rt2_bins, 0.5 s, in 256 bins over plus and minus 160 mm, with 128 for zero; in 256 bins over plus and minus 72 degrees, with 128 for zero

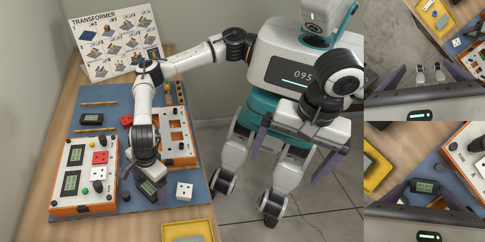R 521 -312 35, 0 0 -100, -29 -96 0, 110. L 440 22 293, 0 0 -100, 0 -100 0, 128. Base. Camera 846 -59 771, -63 -29 -72, -45 89 4

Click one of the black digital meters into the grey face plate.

0 128 128 128 128 128 128 101 128 128 128 128 128 128 0 128 128 128
